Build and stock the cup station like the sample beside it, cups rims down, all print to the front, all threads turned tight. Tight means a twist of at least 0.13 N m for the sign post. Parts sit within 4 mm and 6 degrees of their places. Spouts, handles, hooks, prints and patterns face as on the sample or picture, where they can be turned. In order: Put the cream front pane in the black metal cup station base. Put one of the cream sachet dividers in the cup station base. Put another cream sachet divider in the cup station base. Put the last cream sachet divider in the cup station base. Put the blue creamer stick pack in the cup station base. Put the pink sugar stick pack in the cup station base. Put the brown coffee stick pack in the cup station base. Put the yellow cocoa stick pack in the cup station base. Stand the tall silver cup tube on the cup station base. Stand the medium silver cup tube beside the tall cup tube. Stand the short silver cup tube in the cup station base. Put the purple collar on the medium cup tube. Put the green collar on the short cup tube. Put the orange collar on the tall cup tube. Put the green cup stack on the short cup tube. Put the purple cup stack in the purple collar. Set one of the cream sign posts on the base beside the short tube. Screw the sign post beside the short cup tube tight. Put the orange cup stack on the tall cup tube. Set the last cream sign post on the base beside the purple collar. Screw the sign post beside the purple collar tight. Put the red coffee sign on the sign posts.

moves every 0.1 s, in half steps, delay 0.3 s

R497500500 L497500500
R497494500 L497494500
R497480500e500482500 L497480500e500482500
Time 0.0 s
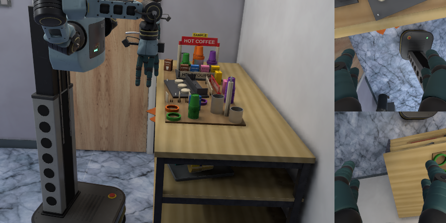C523 R488588538500600500517500599112t519434631i519566631m481566631r481434631e415531516 L487589716500600500483500401112t519566631i519434631m481434631r481566631e419537752

R497460500e501464501 L497462500e500464500
R497444500e501448501 L497444500e501450501
R497434500e501442501 L497434500e503444500
R497436500e501442501 L497436500e503444500
R499440499e501442501 L500442500e503444500
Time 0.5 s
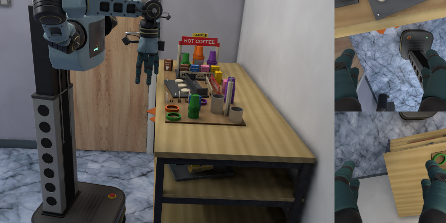C523 R488584538500600500517500599112t519434631i519566631m481566631r481434631e415527516 L487585716500600500483500401112t519566631i519434631m481434631r481566631e419533752

R499454499e501446499 L500454500e501446501
R499470499e501460499 L497470500e500458500
L497486500
hold
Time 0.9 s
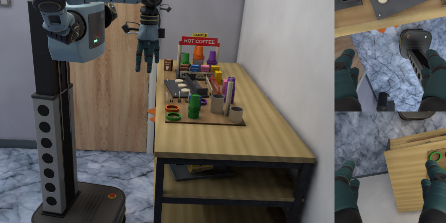C523 R488572537500600500517500599112t519434631i519566631m481566631r481434631e415517516 L487574716500600500483500401112t519566631i519434631m481434631r481566631e420524752

hold
R499498501
hold
L497498500
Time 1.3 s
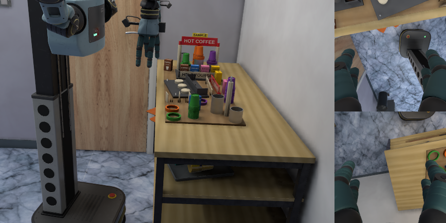C523 R488571538500600500517500599112t519434631i519566631m481566631r481434631e415515516 L487572716500600500483500401112t519566631i519434631m481434631r481566631e419521752

R493500499 L503502500501504499500t500490500i500510500m500510500r500490500
R483502492 L514510497501514496500t500488500i500512500m500512500r500488500
R466506480 L531522494501526493500t500489500i500511500m500511500r500489500
R446510466 L548534491503538489500t500489500i500511500m500511500r500489500
R430514454 L558540490504546487500t500489500i500511500m500511500r500489500
R420516450 L559542488506546486500t500489500i500511500m500511500r500489500
R418518447 L556538488506544486500t500489500i500511500m500511500r500489500
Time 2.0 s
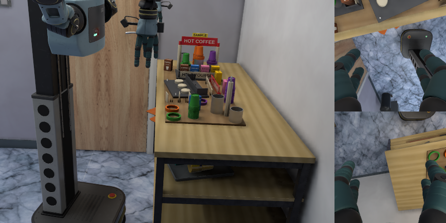C523 R485572536500600500517500599112t519434631i519566631m481566631r481434631e410519513 L490574715502600501474501403092t519554631i519446631m481446631r481554631e424523753

R432516461499498501500e483680469 L549534490507538487500t500489500i500511500m500511500r500489500
R446516472 L541528493507532490500t500489500i500511500m500511500r500489500
R456512476e494598500 L535526495506528491500t500488500i500511500m500511500r500489500
R457510475e466530503 L533524498504526493500t500488500i500512500m500512500r500488500
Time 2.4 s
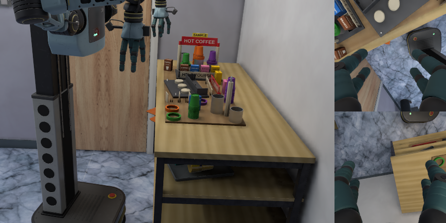C523 R473574527501600501517499599112t519434631i519566631m481566631r481434631e401543506 L500581713509600502451506413065t519540631i519458631m481458631r481542631e433529755

R457508475500502503500e453498505 L534526497506528491500t500487500i500512500m500512500r500488500
R459506476e453492505 L545532494508536489500t500487499i500513499m500513499r500487499
R466506480499502501500e462496505 L558544490510546487500i500513499m500513499r500487499
R479504487 L566554490513550487500t500494500i500512500m500512500r500488500
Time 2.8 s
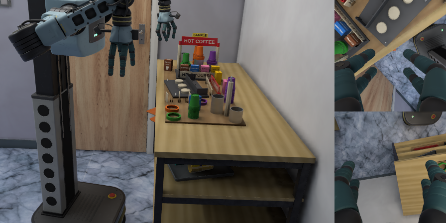C523 R466576523501600501516499599112t519434631i519566631m481566631r481434631e398555506 L507586712514599503438511423038t519525632i519471632m481471632r481529632e438534756

L572566490514552486500t500496500i500505500m500505500r500495500
L572576490517552486500t500499500i500502500m500502500r500498500
L568586488517550486500t500495498i500507497m500507497r500493497
L561596487518546487500t500499500i500502500m500502500r500498500
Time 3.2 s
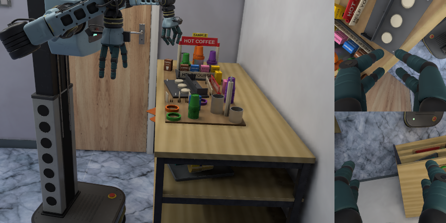C523 R461577520500600500517500599112t519434631i519566631m481566631r481434631e393555507 L516593711521598504421519442012t519514631i519485631m481485631r481515631e447553756

L552604490517540489500t500497499i500506498m500506498r500494498
L541608493513532490500t500493498i500511496m500511496r500489496
L527604496510524493500t500501501i500499501m500499501r500501501
L514586497
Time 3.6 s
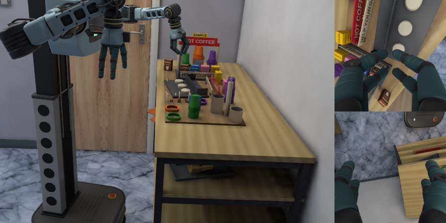C523 R461577520500600500517500599112t519434631i519566631m481566631r481434631e393555507 L529610709530595506410530470005t519510630i519489630m481489630r481510630e452568752

L506560500
L500532500
Lt500501500
hold
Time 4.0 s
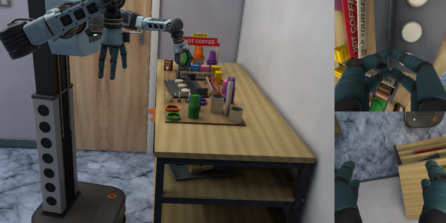C523 R461577520500600500517500599112t519434631i519566631m481566631r481434631e393555507 L533624708533594507408533481004t519510631i519490630m481490631r481510631e453574749

hold
L499500501
hold
hold
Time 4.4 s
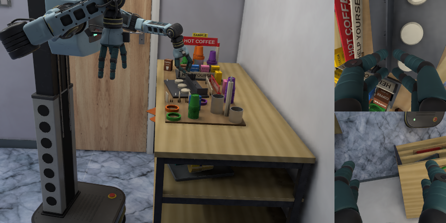C523 R461577520500600500517500599112t519434631i519566631m481566631r481434631e393555507 L533627708533594507408534481007t519512631i519489631m481489631r481511631e453574749

R496498501
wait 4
B503506495
B510518485
B518531472
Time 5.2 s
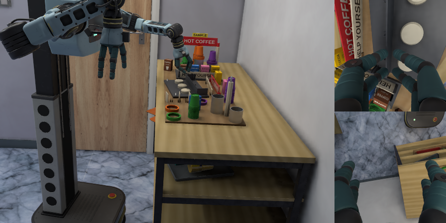C523 R461577520500600500517500599112t519434631i519566631m481566631r481434631e393555507 L533627708533594507408534481007t519512631i519489631m481489631r481511631e453574749

B524542463
B527548459
B528548459
B524541463
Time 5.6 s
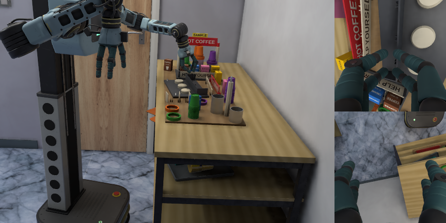C523 R460577526500600500524500597112t519434631i519566631m481566631r481434631e393555518 L546626708534594505407534488007t519512631i519489631m481489631r481511631e469574755

B518531472
L491492492 B510517484
hold
hold
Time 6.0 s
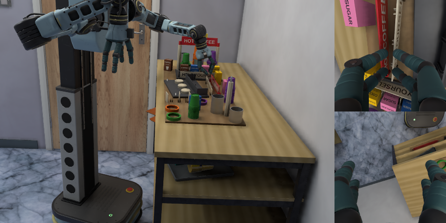C523 R464577537500600500534501594112t519434631i519566631m481566631r481434631e393555535 L568627709533594501406533497007t519512631i519489631m481489631r481511631e495574763

hold
hold
hold
hold
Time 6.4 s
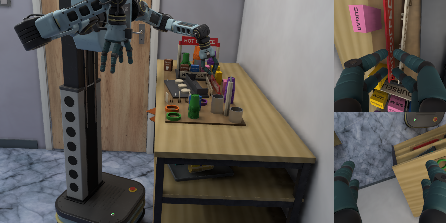C523 R462577536500600500535500594112t519434631i519566631m481566631r481434631e393555536 L568626707534594501406534499007t519512631i519489631m481489631r481511631e497574763

hold
hold
hold
hold
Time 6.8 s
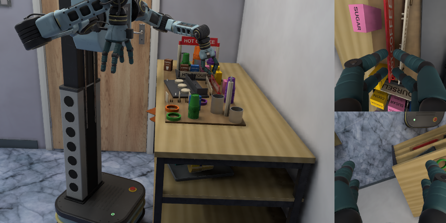C523 R463577537500600500535500594112t519434631i519566631m481566631r481434631e393555536 L569627708534594500406534498007t519512631i519489631m481489631r481511631e497574763

hold
L493508490t500503500i500496500m500496500r500504500
L486518480500502500500
L486540480i500497500m500497500
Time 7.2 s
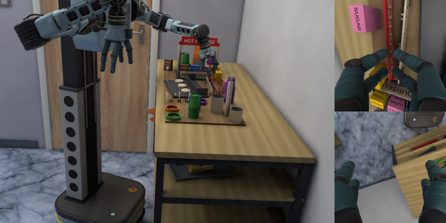C523 R462577536500600500535500594112t519434631i519566631m481566631r481434631e393555536 L568626708534594501406534498007t519512631i519489631m481489631r481511631e497574763

L490558487
L496564496
L497558500
L496548501
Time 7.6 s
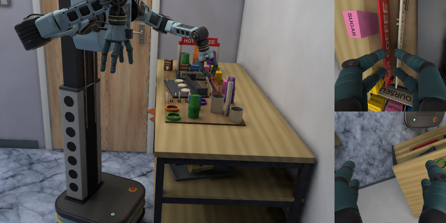C523 R462577536500600500535500594112t519434631i519566631m481566631r481434631e393555536 L567633705534594500406534499013t519515631i519485631m481485631r481515631e497577762

L497540500
L497526500
hold
hold
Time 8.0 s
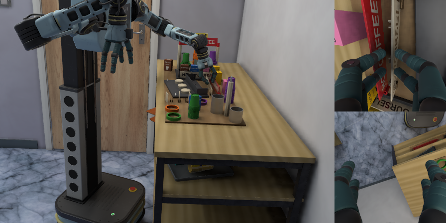C523 R462577537500600500535500594112t519434631i519566631m481566631r481434631e393555536 L567641705534594500406534499013t519515631i519485631m481485631r481515631e496580760

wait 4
L497498503
hold
hold
L499498501
hold
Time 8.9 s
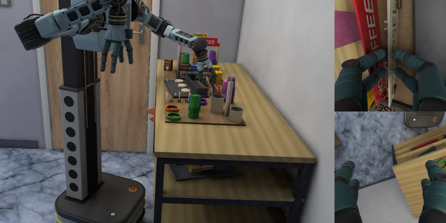C523 R462577536500600500535500594112t519434631i519566631m481566631r481434631e393555536 L567643705534594500406534499013t519515631i519485631m481485631r481515631e496581760

hold
Lt500495500i500505500m500505500r500495500
hold
Lt500495500i500505500m500505500r500495500
Lt500495500i500505500m500505500r500495500
Lt500495500i500505500m500505500r500495500
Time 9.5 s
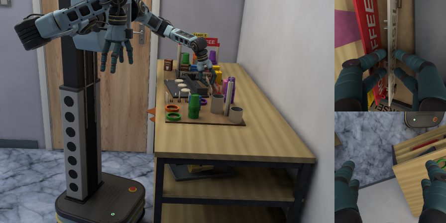C523 R462577536500600500535500594112t519434631i519566631m481566631r481434631e393555536 L567642705534594500406534499007t519511631i519488631m481488631r481512631e496581760

Lt500500499i500501500m500501500r500497500
Lt500494497i500509496m500509496r500492496
Lt500489494i500517491m500517491r500484491
Lt500485493i500523487m500523487r500478488
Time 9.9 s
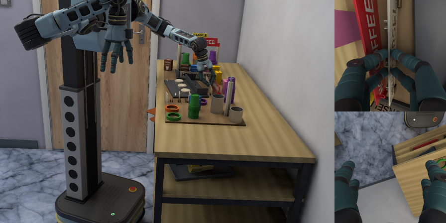C523 R462577536500600500535500594112t519434631i519566631m481566631r481434631e393555536 L566642705534594500406534499002t519508632i519490632m481491632r481509632e496581760

Lt500486493r500479488
Lm500521488
hold
hold
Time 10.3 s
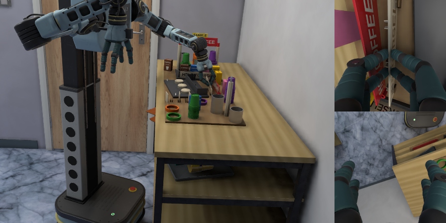C523 R462577536500600500535500594112t519434631i519566631m481566631r481434631e393555536 L566642705534594500406534499000t519507630i519492631m481493631r481507631e496581760

L499482501
L499462501499498499500
L499430501496486501500
L497410500489468506500
L493408499482442513500
L487420499475418517500e514506486
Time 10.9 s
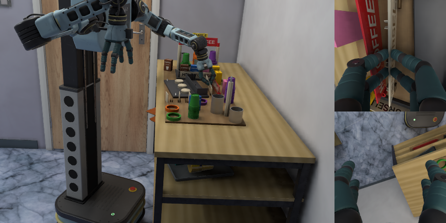C523 R462577536500600500535500594112t519434631i519566631m481566631r481434631e393555536 L566639705534594500406534498000t519507630i519493631m481493631r481507630e497579761

L486440497472400520500e515522476
L484456499472392523500
L486472497476390524500
L486480497479388524500
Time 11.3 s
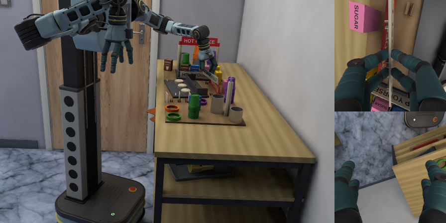C523 R462577536500600500535500594112t519434631i519566631m481566631r481434631e393555536 L565624704526597500413523457000t519507630i519493631m481493630r481507630e499578760

L486486497485388524500e521514473
L486488497487386524500e524494484
L486488497493386524500e527476493
L484488499496386524500e525468497
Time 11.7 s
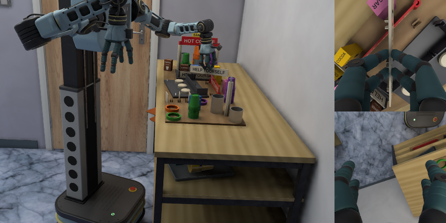C523 R462577536500600500535500594112t519434631i519566631m481566631r481434631e393555536 L563620704512599500455505411000t519507630i519493631m481493630r481507631e501582755

L484488499499386524500e525464497
L486488500502386524500e523466497
L487490499507386524500e523468494
L487488499512386525500e523474491
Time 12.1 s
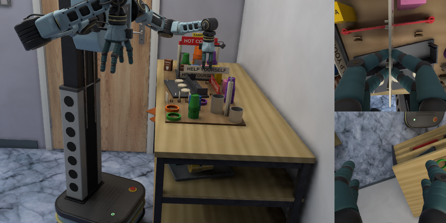C523 R462577536500600500535500594112t519434631i519566631m481566631r481434631e393555536 L560618703498600500517500402000t519507630i519493631m481493630r481507631e505578754

L486490497514388525500e521476490
L486492497517388525500e521476490
L484498499523390525500e520480489
L486508500526392525500e520484486
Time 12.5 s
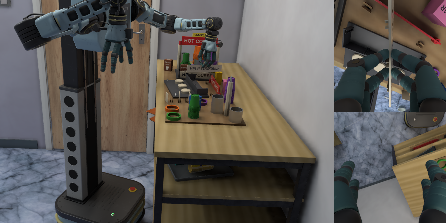C523 R462577537500600500535500594112t519434631i519566631m481566631r481434631e393555536 L558617703486599499567509427000t519507630i519493631m481493630r481507631e509573753

L487526499527400524500e514494486
L490542499526414520500
L492550500517440514500
L493548501511466508500
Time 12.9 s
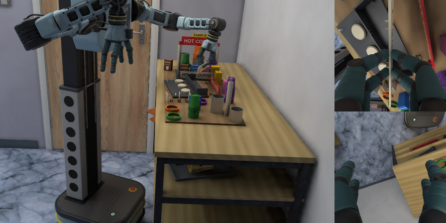C523 R462577537500600500535500594112t519434631i519566631m481566631r481434631e393555536 L556617702473596499595527481000t519507630i519493631m481493630r481507631e512570751

L496534501
hold
hold
hold
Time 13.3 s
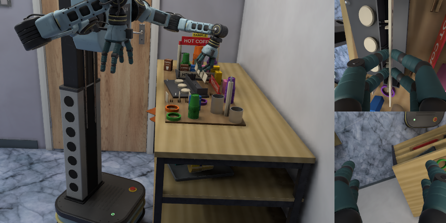C523 R463577536500600500535500594112t519434631i519566631m481566631r481434631e393555536 L554625702465594498592535516000t519507630i519493631m481493630r481507631e512572750

hold
L497498500500500492500
L496498501503500483500
L494498500504500473500
L494498500505500469500
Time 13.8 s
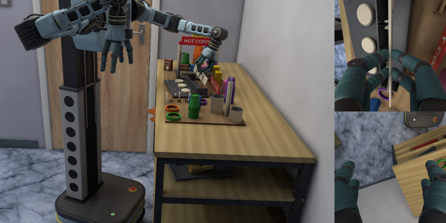C523 R462577536500600500535500594112t519434631i519566631m481566631r481434631e393555536 L554626702465594498592534517000t519507630i519493631m481493630r481507631e512572750

L494498500505500469500
L496500501505502474500
L496508501
L497514500
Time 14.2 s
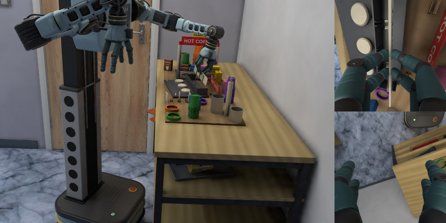C523 R462577537500600500535500594112t519434631i519566631m481566631r481434631e393555536 L554626702479598500596520518000t519507630i519493631m481493630r481507631e509570755

L499518501500500497500
L497520500
L499514499
L497508497
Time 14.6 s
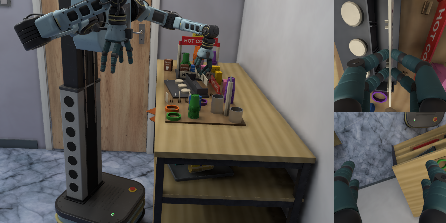C523 R462577536500600500535500594112t519434631i519566631m481566631r481434631e393555536 L554628702488599502598511517000t519507630i519493631m481493630r481507631e508570756

L500504497499500499500
L500504497496500499500
L500504500493500499500
L499506501493500499500
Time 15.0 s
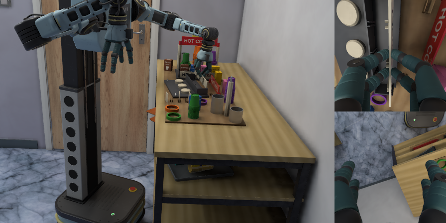C523 R462577537500600500535500594112t519434631i519566631m481566631r481434631e393555536 L554630702489599502598511518000t519507630i519493631m481493630r481507631e508571756

L497510503
L496518504
L497532503
L497544503
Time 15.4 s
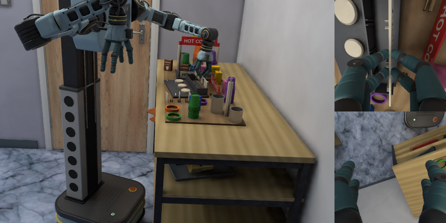C523 R462577537500600500535500594112t519434631i519566631m481566631r481434631e393555536 L554631702489599499598511517000t519507630i519493630m481493630r481507631e507570757

L499542501
L497532503
L499518501t500488494m500520489r500479488
hold
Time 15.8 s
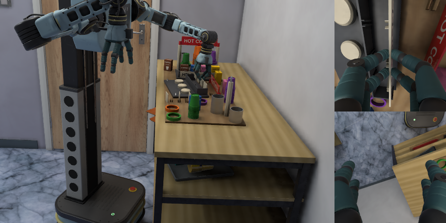C523 R462577536500600500535500594112t519434631i519566631m481566631r481434631e393555536 L554638702489599499598511517000t519507630i519493630m481493630r481507631e506572756

hold
hold
hold
Lt500494497i500511495m500510495r500489495
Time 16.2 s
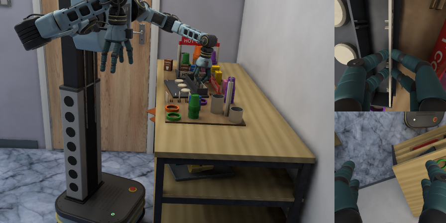C523 R462577536500600500535500594112t519434631i519566631m481566631r481434631e393555536 L554640702489599499598511517000t519507630i519493630m481493630r481507630e506573756

Lt500501500i500500501m500500501r500501500
Lt500502500i500498500m500498500r500502500
Lt500504500i500496500m500496500r500504500
Lt500505500i500494499m500494499r500505500
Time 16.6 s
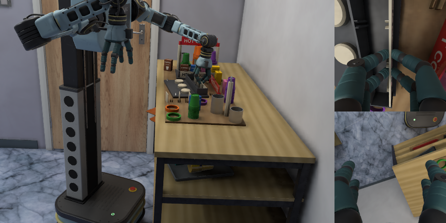C523 R462577536500600500535500594112t519434631i519566631m481566631r481434631e393555536 L554640702489599499598511517000t519508631i519492631m481493631r481508631e506573756

Lt500505500m500494500r500505500
Li500496500m500496500
hold
L497490500
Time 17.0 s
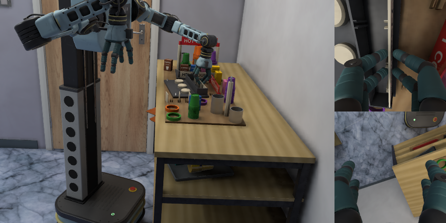C523 R463577536500600500535500594112t519434631i519566631m481566631r481434631e393555536 L554640702489599499598511517011t519514631i519486630m481486631r481514631e506573756

L496474499
L493452485499500499500
L486432463500502497500
L475432434499502496500
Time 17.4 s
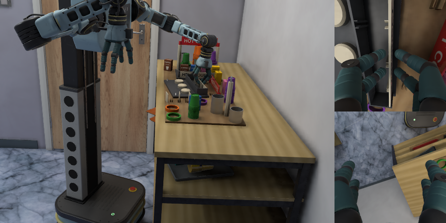C523 R462577537500600500535500594112t519434631i519566631m481566631r481434631e393555536 L554638702489599499598511517013t519515631i519485631m481485631r481515631e506573756

L464444406500504494500
L457468384500506494500
L454486373501506493500
L452500369501506493500
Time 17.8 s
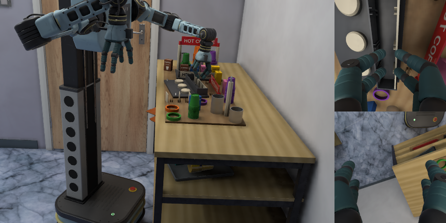C523 R462577537500600500535500594112t519434631i519566631m481566631r481434631e393555536 L550628691492600499598508516013t519515631i519485631m481485631r481515631e508572754

L451506367500504492500
L451510370500504492500
L452510377500504492500
L461516397500504494500
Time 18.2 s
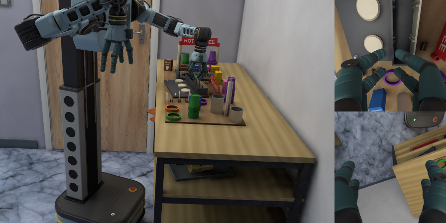C523 R462577536500600500535500594112t519434631i519566631m481566631r481434631e393555536 L542628669496600500599504513013t519515631i519485631m481485631r481515631e515578742

L473522428499504496500
L484522459
hold
hold
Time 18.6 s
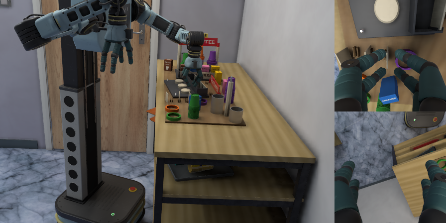C523 R462577536500600500535500594112t519434631i519566631m481566631r481434631e393555536 L537631652499600500599500511013t519515631i519485631m481485631r481515631e518583727

hold
hold
hold
L500514503t500499500i500502499m500502499r500497499
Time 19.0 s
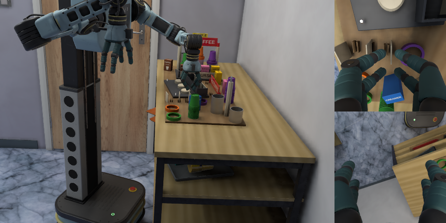C523 R462577536500600500535500594112t519434631i519566631m481566631r481434631e393555536 L536632651500600500599500510013t519515631i519485631m481485631r481515631e518584726

L501530504t500495498i500509497m500509497r500490496
L501540504t500499500i500503499m500503499r500496499
L501538504t500494498i500510497m500510497r500490497
L500526503t500500501i500500501m500500501r500500501
Lt500495498i500508497m500507497r500493497
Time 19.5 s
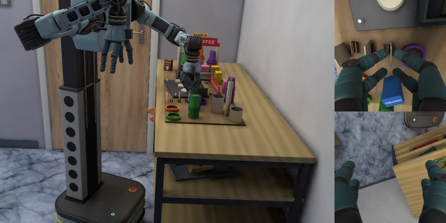C523 R462577536500600500535500594112t519434631i519566631m481566631r481434631e393555536 L536636651500600500599500510006t519512630i519490629m481490629r481509629e518585726

Lt500503502i500493503m500493503r500508503
Li500492503m500492503r500509503
Lt500504502i500491503m500491503r500510503
Li500496501m500496501r500504501
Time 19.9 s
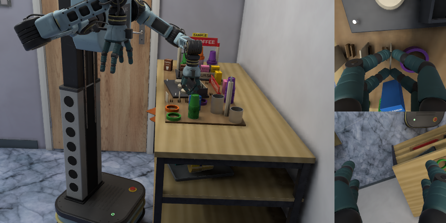C523 R462577536500600500535500594112t519434631i519566631m481566631r481434631e393555536 L536639651500600500599500510001t519510629i519493629m481492629r481507629e517586726

Li500499500m500500501r500500501
Lt500495500i500506500m500505500r500495500
Lm500506500r500494500
Lt500494500m500507500r500494500
